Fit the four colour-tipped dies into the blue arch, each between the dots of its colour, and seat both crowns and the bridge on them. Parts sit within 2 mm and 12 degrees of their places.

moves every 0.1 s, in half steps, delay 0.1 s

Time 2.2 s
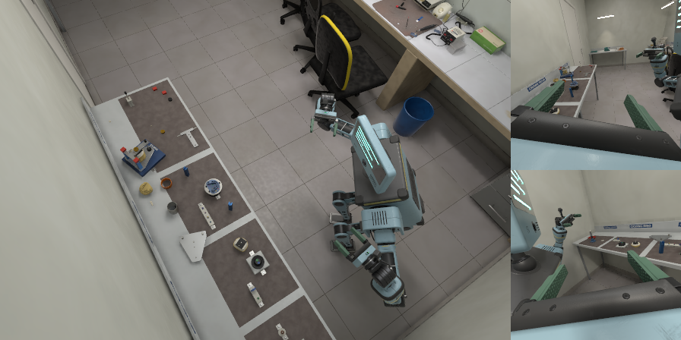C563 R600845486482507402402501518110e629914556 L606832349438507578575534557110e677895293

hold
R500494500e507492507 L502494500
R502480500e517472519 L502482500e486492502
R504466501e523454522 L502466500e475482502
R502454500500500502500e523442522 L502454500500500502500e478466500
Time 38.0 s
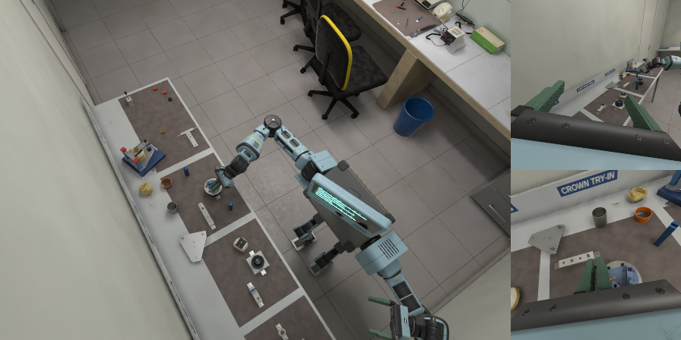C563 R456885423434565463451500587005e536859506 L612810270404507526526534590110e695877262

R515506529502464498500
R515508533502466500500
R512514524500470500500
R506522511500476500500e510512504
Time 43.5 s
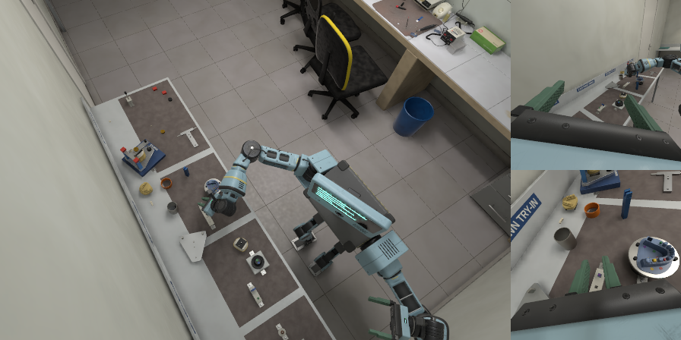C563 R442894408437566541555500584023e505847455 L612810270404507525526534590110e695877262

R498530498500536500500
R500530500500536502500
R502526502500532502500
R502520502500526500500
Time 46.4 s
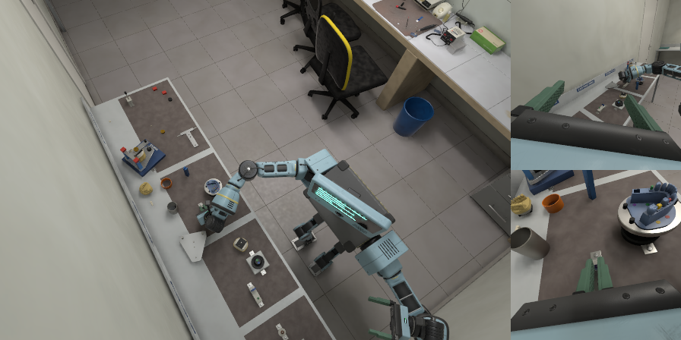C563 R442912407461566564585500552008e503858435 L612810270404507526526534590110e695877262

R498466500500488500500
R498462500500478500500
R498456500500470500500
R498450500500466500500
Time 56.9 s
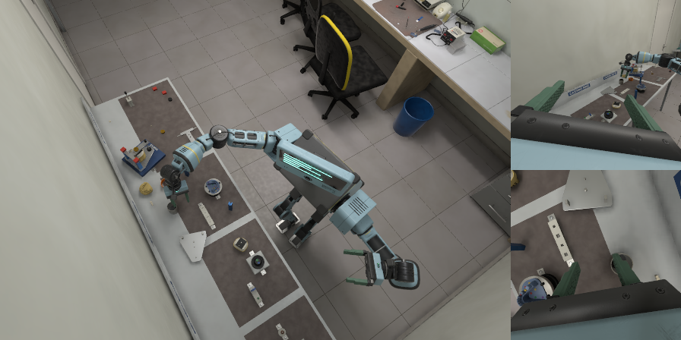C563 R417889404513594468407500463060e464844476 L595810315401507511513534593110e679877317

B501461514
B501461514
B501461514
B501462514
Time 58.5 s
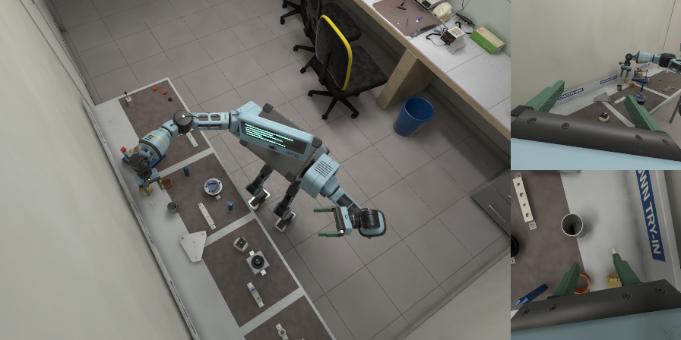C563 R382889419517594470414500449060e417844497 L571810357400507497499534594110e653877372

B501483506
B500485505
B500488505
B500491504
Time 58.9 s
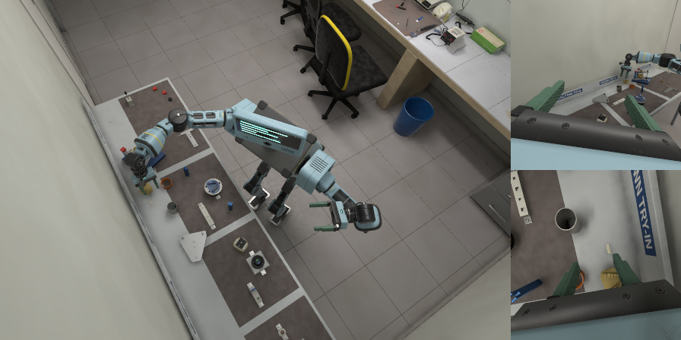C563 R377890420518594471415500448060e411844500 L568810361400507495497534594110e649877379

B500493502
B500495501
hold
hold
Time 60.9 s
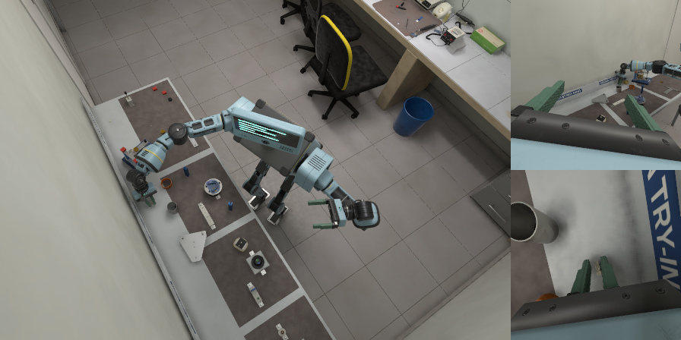C563 R374913409518594471415500447019e411856487 L567810363400507494497534594110e648877382

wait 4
R497506506500498500500
R494512509
R495514507500498500500
R498514502
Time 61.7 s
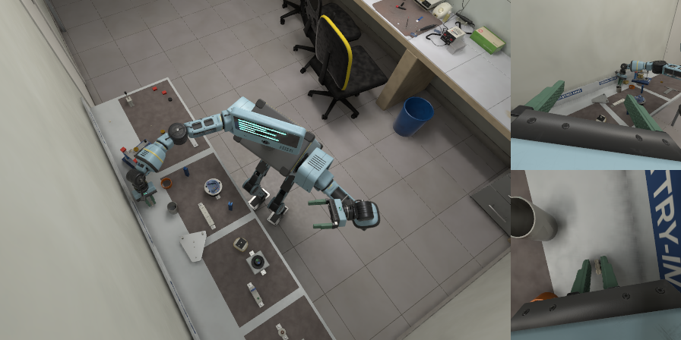C563 R374914411518594471416500446019e410857487 L567810363400507494497534594110e648877382

R500512500
R500510500
R500510500
hold
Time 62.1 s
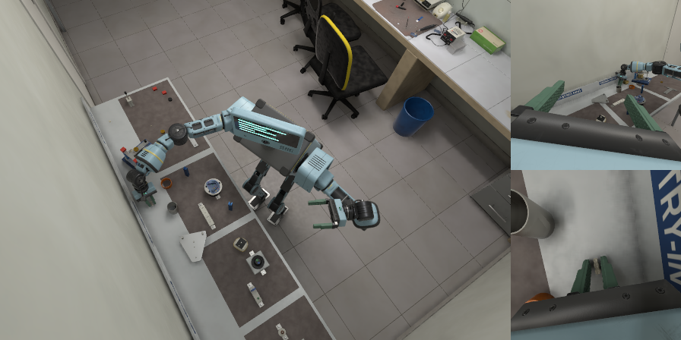C563 R373916411519594471416499445019e410858487 L567810363400507494497534594110e648877382

hold
R500506500
R500502498502500500500
R500498498
R500496498
hold
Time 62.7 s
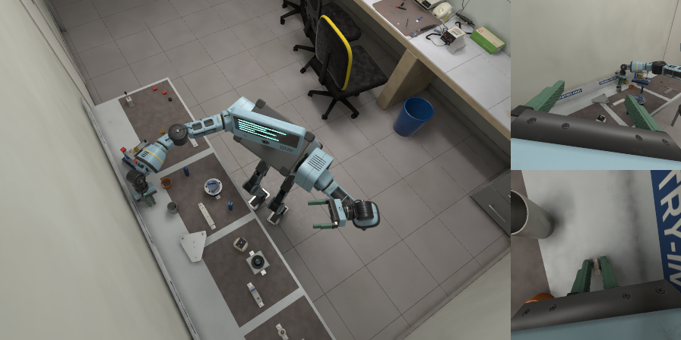C563 R373916411519594472416500445019e411858486 L567810363400507494497534594110e648877382

hold
R500498500500500500489
hold
hold
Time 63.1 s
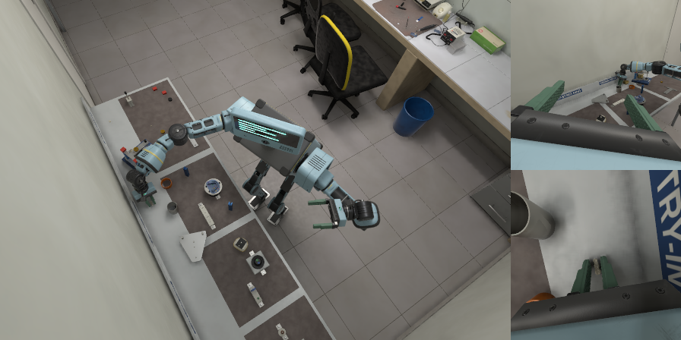C563 R373915411518594471416500445012e411858486 L567810363400507494497534594110e648877382

hold
hold
R500500500500500500497
hold
hold
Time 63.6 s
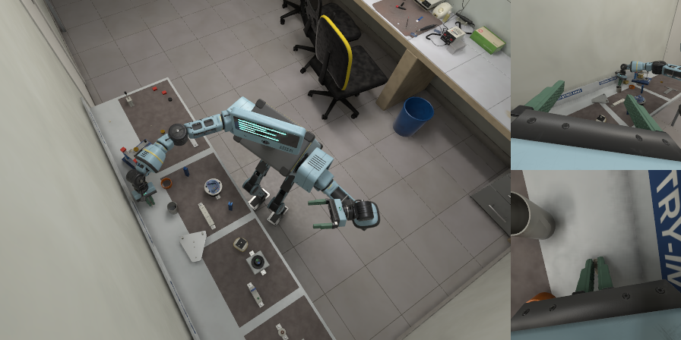C563 R373915411518594472416500445008e411858486 L567810363400507494497534594110e648877382

R500486500
R500470500
R500450500
R502434500
R510418504
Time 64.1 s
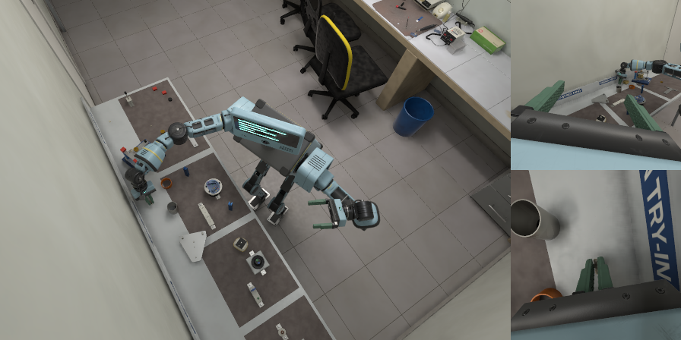C563 R373909411518594471416500445008e411855487 L567810363400507494497534594110e648877382

R521412508500498500500
R536434512500488500500e497458530
R548464516500478498500
R561484520500470498500
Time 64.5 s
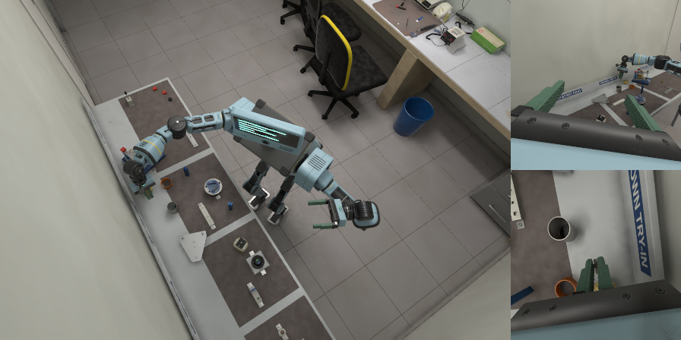C563 R378892412519594472419500442008e410846491 L567810363400507494497534594110e648877382

R571494524500466500500
R581498528500464500500
R586500531500464498500
R586500531500464498500
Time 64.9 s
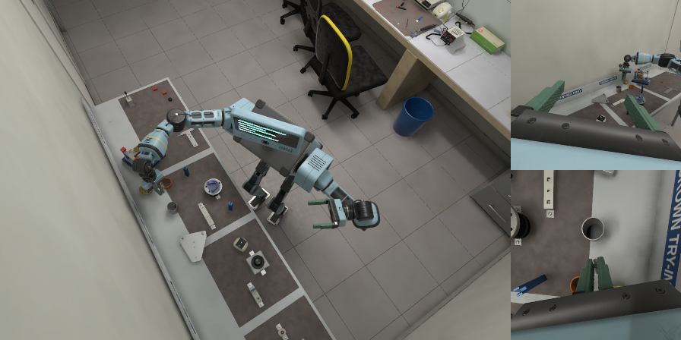C563 R394890418525594478435499424008e408844501 L567810363400507494497534594110e648877382

R586500529500464498500
R586500529500464498500e498496524
R584500530500464498500e499494518
R584500530500464500500e500494514
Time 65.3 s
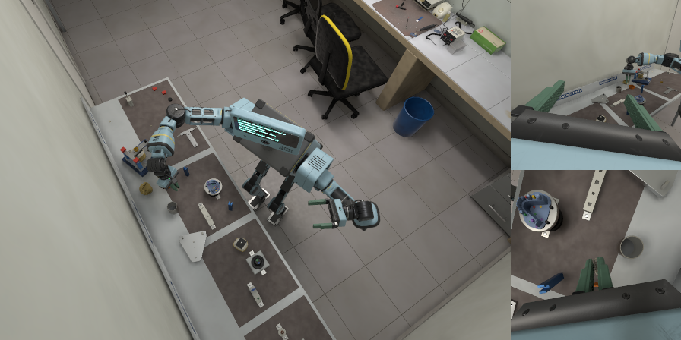C563 R413890424531594486459500409008e407844508 L567810363400507494497534594110e648877382

R584500530500464500500
R586498529500464498500
R584500528502464498500
R584500530500464498500
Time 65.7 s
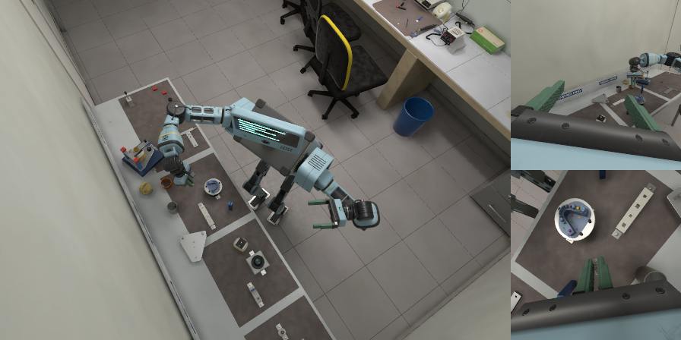C563 R432890431533594494485500401008e407843510 L567810363400507494497534594110e648877382

R577500527500466498500e501494492
R557500522500470498500e504488487
R538500514500476500500e502496490
R529504511500486500500e502500490
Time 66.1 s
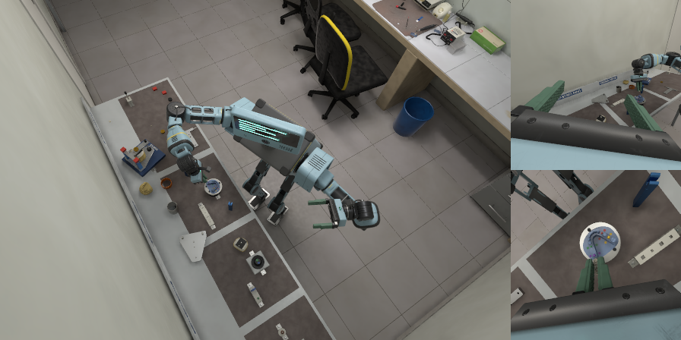C563 R448890437534594504511500401008e407842508 L567810363400507494497534594110e648877382

R525506508500494498500
R517514507
R510518502500500500500
R504512501
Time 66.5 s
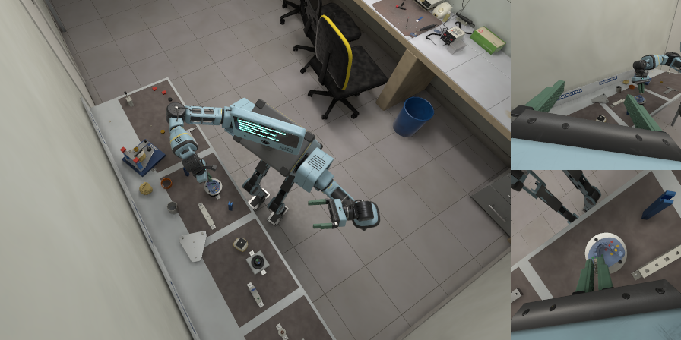C563 R454892439534594506518500402008e407842507 L567810363400507494497534594110e648877382

hold
R500500500
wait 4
R498506498500496500500
R498512498500494500500
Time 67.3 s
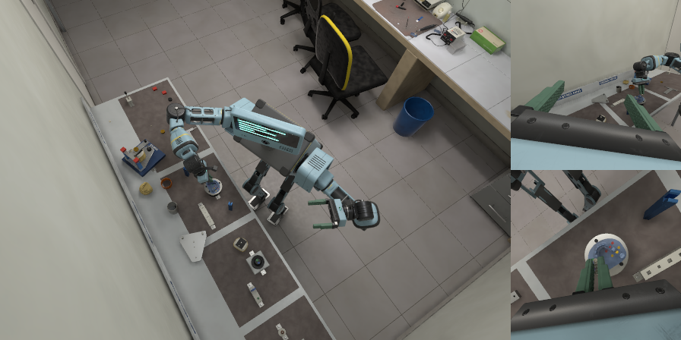C563 R454894439534594506518500402008e407843507 L567810363400507494497534594110e648877382

R498512498500496500500
R500510498500498500500
R500510500
R500510500
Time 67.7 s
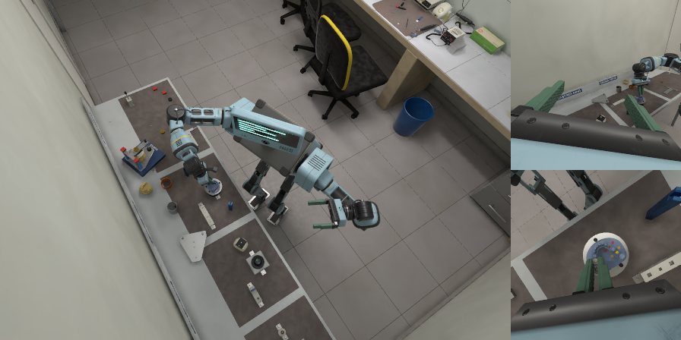C563 R454896439534594507521500402008e407844506 L567810363400507494497534594110e648877382

R500510500
R500508500
hold
hold
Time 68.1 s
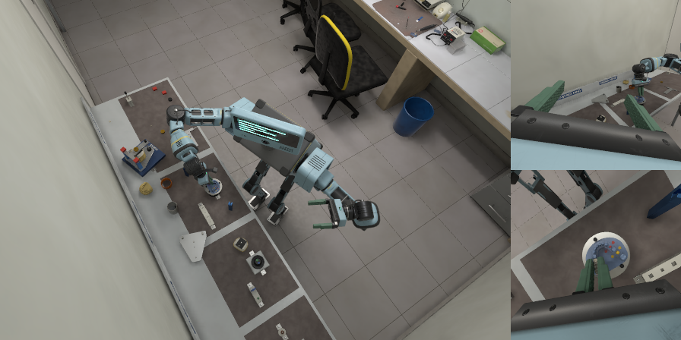C563 R454898439534594507521500402008e407845506 L567810363400507494497534594110e648877382

R500504500500500500516
hold
hold
hold
hold
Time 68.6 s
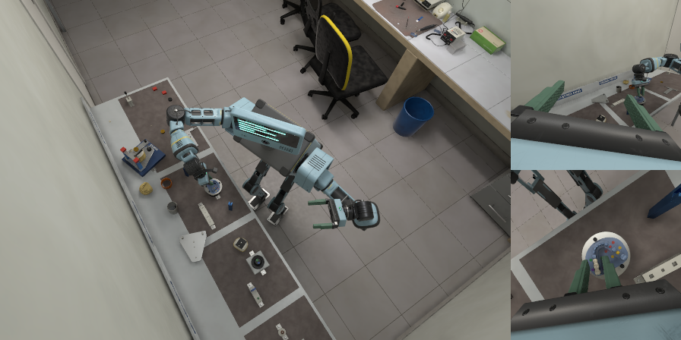C563 R454898439534594507521500402024e407845506 L567810363400507494497534594110e648877382

hold
R500484500500500500536
R500472500
R500480500
hold
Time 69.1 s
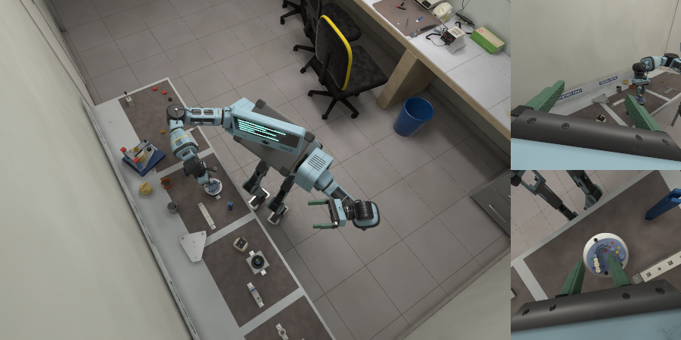C563 R454895439534594507521500402049e407844506 L567810363400507494497534594110e648877382

hold
hold
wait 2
R485496516500508500500
R471492530500514498500
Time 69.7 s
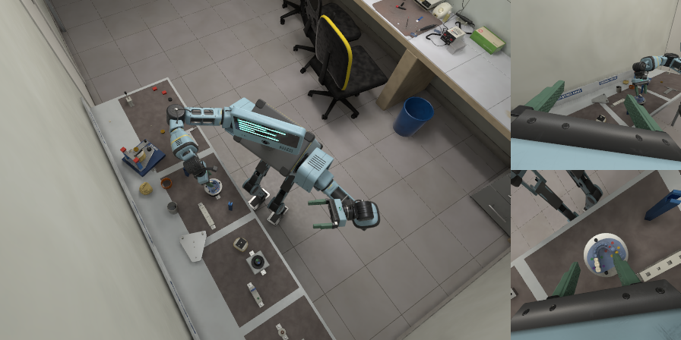C563 R454894439534594507521500402060e407844506 L567810363400507494497534594110e648877382

R470492532499524496500
R473496528497532495500e500506563
R470498532497536495500e502508573
R465500537497536495500e505516580
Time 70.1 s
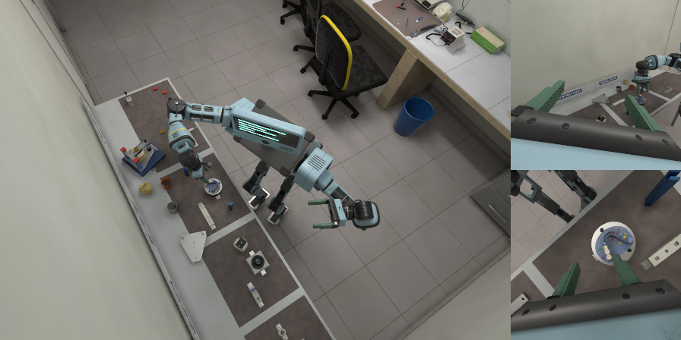C563 R448893445537593500504499400060e407845519 L567810363400507494497534594110e648877382

R459500542497536493500e510520583
R456500545497536493500e516520584
R458498546497536495500
R458498546497536495500
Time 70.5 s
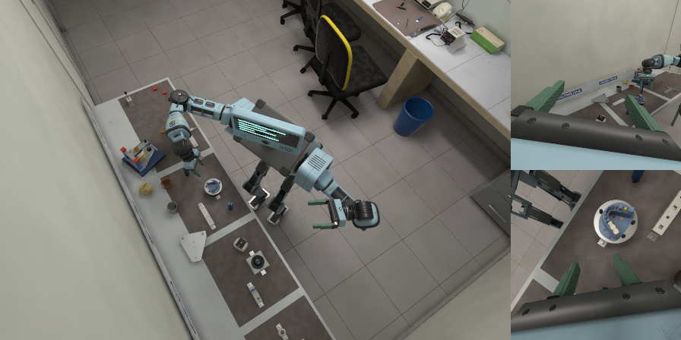C563 R439893454539591487476497403060e409849537 L566810363400507494497534594110e648877382

R456498543497534495500
R456500543499534496500
R456500545499536496500
R456500545497536495500
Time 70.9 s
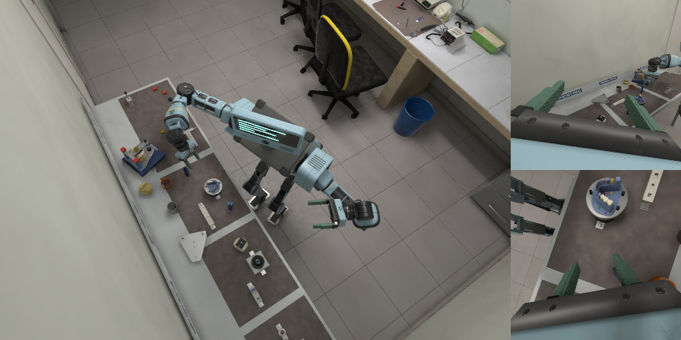C563 R429893464537589474450496413060e415855554 L567810363400507494497534594110e648877382

R456498545497536495500
R456498545497534495500
R454500545497536493500
R456500545499536494500
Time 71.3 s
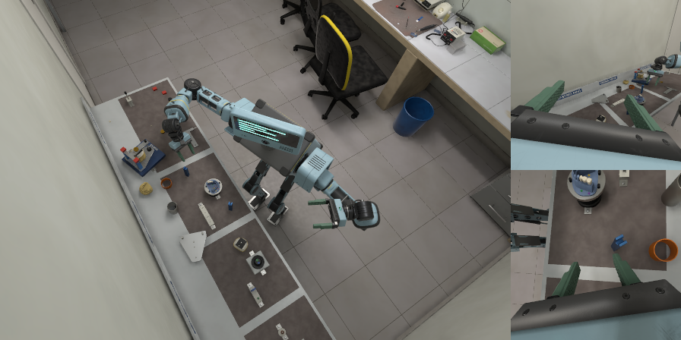C563 R419892474532587462428496430060e423860567 L567810363400507494497534594110e648877382

R456498545499534496500e538524539
R456498545497534495500
R454500547497536495500
R454500547496536497500
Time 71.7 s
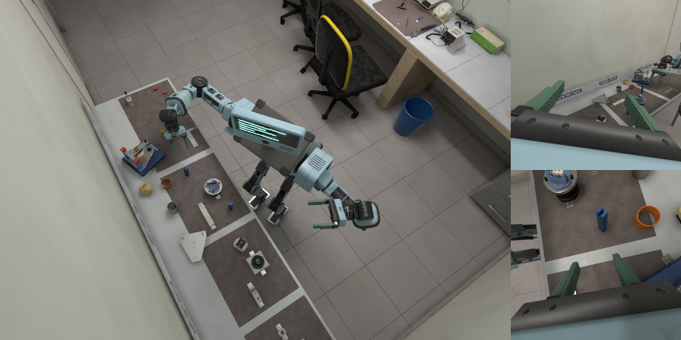C563 R410892484524585453412499452060e431865576 L567810363400507494497534594110e648877382

R456498545496536499500
R458498546496536501500e535520524
R458500546495536503500
R456498545493536503500
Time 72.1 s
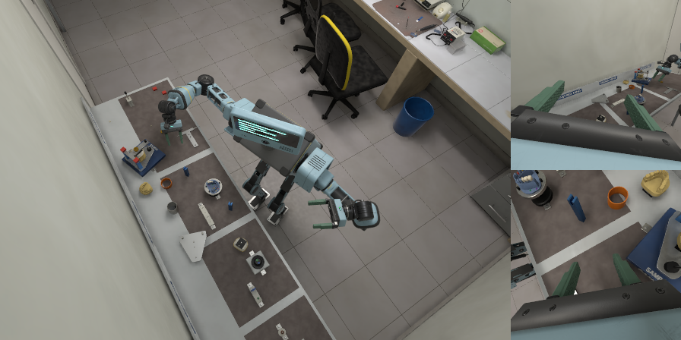C563 R400892495511583445402499479060e439868582 L567810363400507494497534594110e648877382

R456498545493536503500
R456500547495536503500e530514515
R456498545495534503500e526514513
R456498545493534503500e526510513
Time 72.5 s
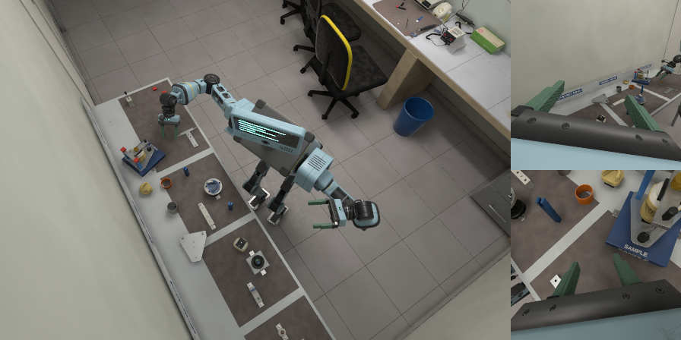C563 R390892505493580441400497507060e447871587 L567810363400507494497534594110e648877382

R458500548493536503500e528512513
R458498548495536503500e523508510
R456498547495536503500e523508510
R456500547493536503500e517502507
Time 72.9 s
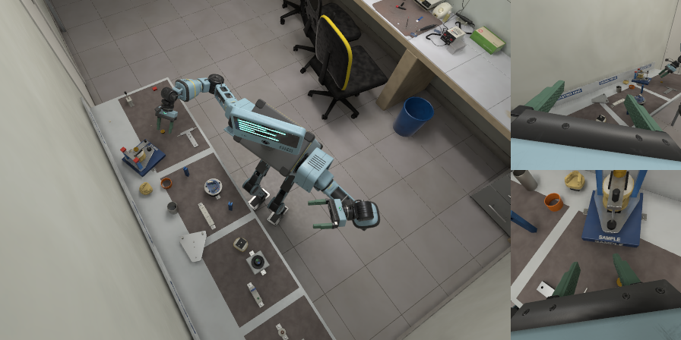C563 R380891515476577441406496533060e452874590 L567810363400507494497534594110e648877382

R456500547493536503500e517504507
R458498548495536503500e512504504
R458498548495536503500e510502504
R458498548493536503500e508498503
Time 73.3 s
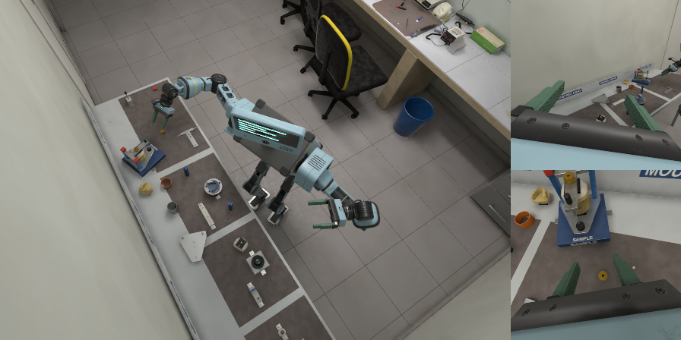C563 R370891526459574447419496558060e456875591 L567810363400507494497534594110e648877382

R458500548493536503500e508500503
R460500548495536503500e502500500
R462500542496532501500
R467498537496526501500
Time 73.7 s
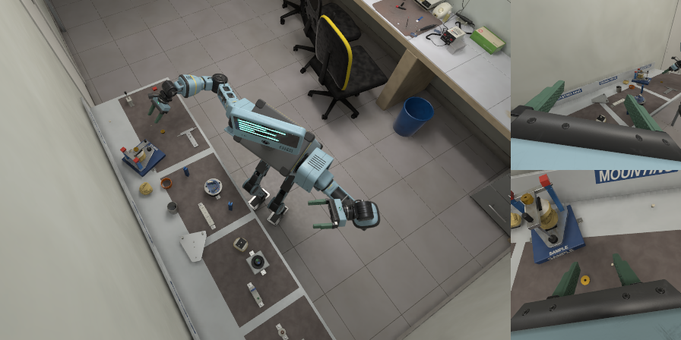C563 R361891537444571457438498578060e457875592 L567810363400507494497534594110e648877382

R475500526498520502500
R485498518498514502500
R492498509500508502500
R497500506
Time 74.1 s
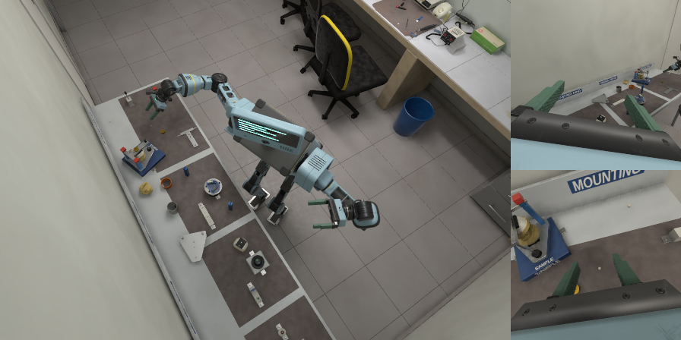C563 R355891543438570465451500587060e457874592 L567810363400507494497534594110e648877382

hold
hold
hold
R503490492500494500470
R507482483500486500500
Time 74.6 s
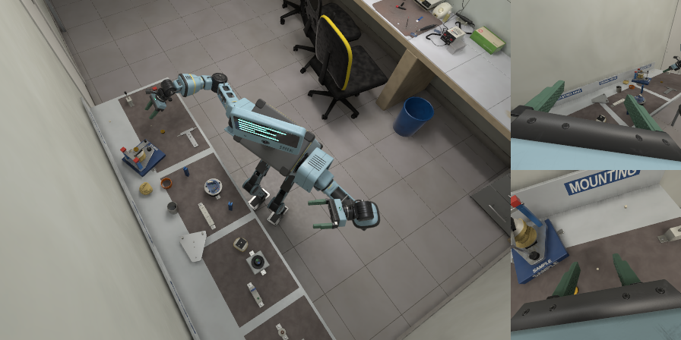C563 R355891544437569466452500588060e457873592 L567810363400507494497534594110e648877382

R513482472500478500500e489506494
R518484465500474500500
R518490465500470500500
R516494466500464498500
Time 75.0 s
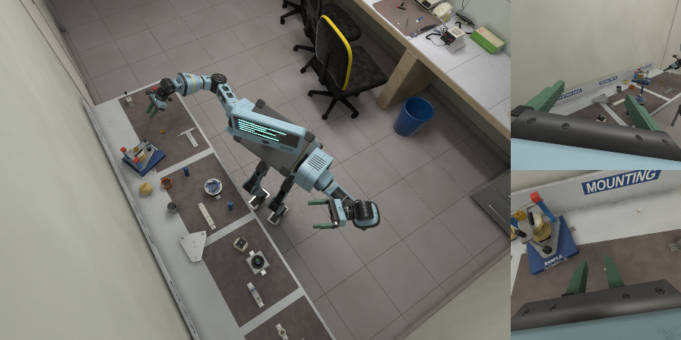C563 R357887538442569457440500580030e455874591 L567810363400507494497534594110e648877382

R518496463498464498500
R521496457498464500500e483504491
R524498453500464500500e480506488
R527498450500464500500e478502488
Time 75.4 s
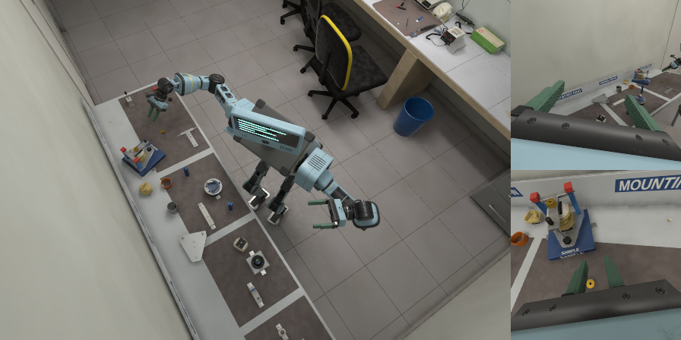C563 R362886530456569443421500561030e452874589 L567810363400507494497534594110e648877382

R527496450500464500500e476496488
R526496452500464498500e472496485
R526496452500464498500
R527496450500464500500
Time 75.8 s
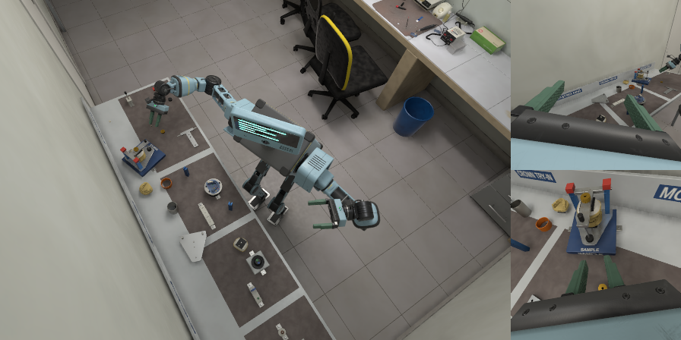C563 R367885519474569433407500537030e447874587 L567810363400507494497534594110e648877382

R527498450500464500500
R527498450500464500500
R524496451500466498500
R526496454500466498500
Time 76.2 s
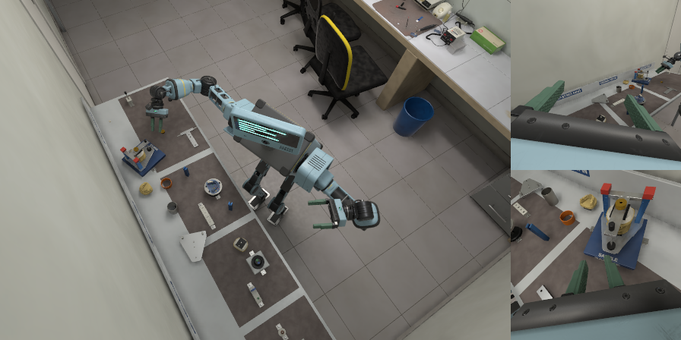C563 R373884507493569428400500510030e440871583 L567810363400507494497534594110e648877382

R523498459500470500500
R518498466500474500500
R512498476500482500500
R509498485500490500500
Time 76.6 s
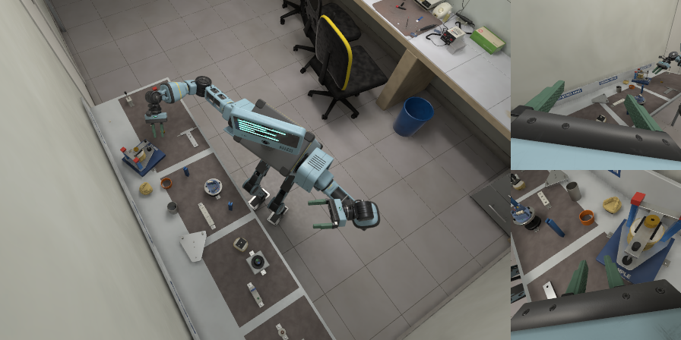C563 R378883498510570429401500486030e434867578 L567810363400507494497534594110e648877382

Re493506493
hold
hold
R500502500
